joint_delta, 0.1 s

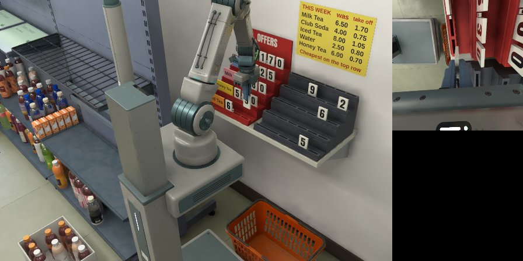R joints -10 28 16 119 -14 35 -59, 460 168 134, 0 -1 -100, 100 8 0, 5. Torso joints 576. Base. Camera -551 -884 1016, 46 67 -58, 79 -61 -7

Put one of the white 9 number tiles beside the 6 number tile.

R445523496491492486556495 B500500500
